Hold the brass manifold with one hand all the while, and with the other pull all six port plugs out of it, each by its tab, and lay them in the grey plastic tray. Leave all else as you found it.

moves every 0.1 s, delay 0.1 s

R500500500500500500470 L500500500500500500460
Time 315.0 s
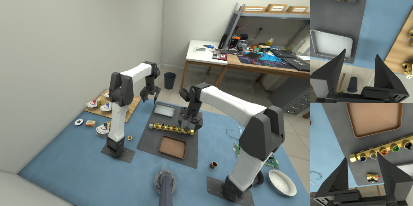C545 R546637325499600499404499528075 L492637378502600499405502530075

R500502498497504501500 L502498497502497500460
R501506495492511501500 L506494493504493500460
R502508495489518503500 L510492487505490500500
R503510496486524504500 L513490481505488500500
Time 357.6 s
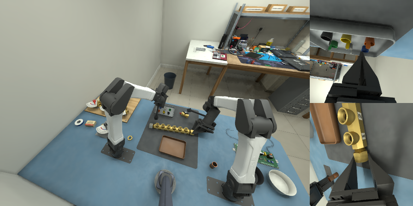C545 R563660332465585461512545588031 L516656389528575560410500543009

R514529501500499489500 L492475492497501502500
R510522500499499492500 L490463489497501502500
R506516499499500495500 L491444489500500501500
R503511498498500498500 L492431487503499499500
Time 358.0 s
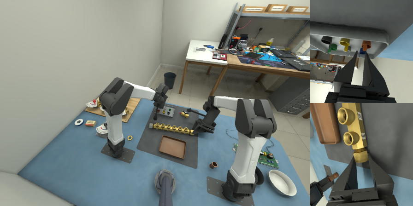C545 R563660332465585461512545588031 L514654386525578557410498543020

R503510499 L485434479
L476445470
R503511499 L472460466501498500500
R503511499 L475472469501498501500
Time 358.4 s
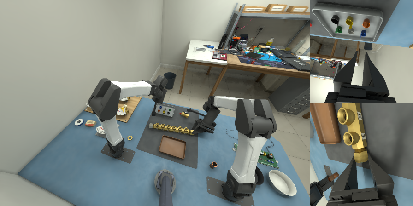C545 R562660331464585461512546588031 L511636382528574561410499543020

L479487475
hold
hold
hold
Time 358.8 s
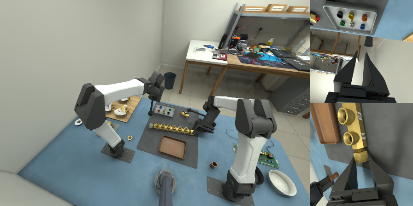C545 R562660331464585461512546588031 L507629377529573562410500543020

R503511499499500497517 L492505492498499502530
hold
hold
hold
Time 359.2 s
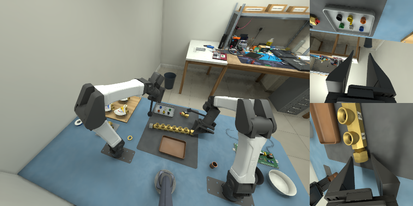C545 R562660332464585461512546588048 L507630377528574561410499543050

R503509498498500498500
R503503495496499498500
R503496493494497499500
R505489498495497500500
R507480504498497501500
R509465511506497503500
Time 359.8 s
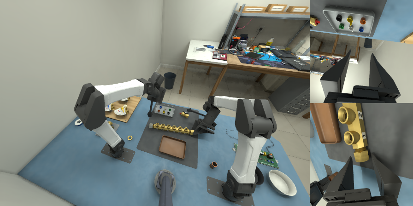C545 R563658331464584459512547587048 L507630377528574561410499543050

R511452510513498506500
R517443500517499507500
R522436492520500507500
R522438488520501506500
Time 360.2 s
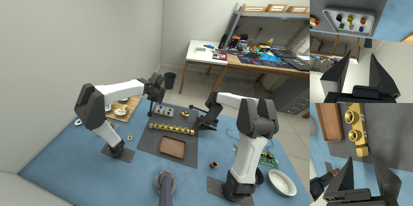C545 R568646335462588471510535593048 L507630377528574561410499543050

R520452484515502505500
R513472485
hold
R500494492501499503500
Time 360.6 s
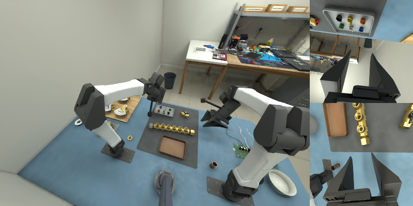C545 R574635333459590484512523597048 L507630377528574561410499543050

hold
hold
hold
R498494494
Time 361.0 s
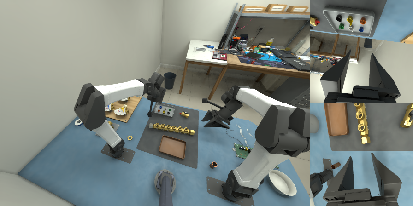C545 R573635332459590483511523597048 L507630377528574561410499543050

hold
hold
hold
hold
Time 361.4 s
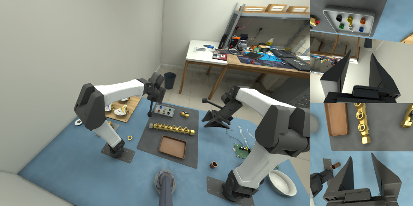C545 R573636332459590483511523597048 L507630377528574561410499543050

hold
hold
hold
hold
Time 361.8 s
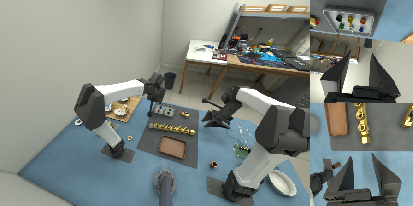C545 R573636332459590483511523597048 L507630377528574561410499543050

done
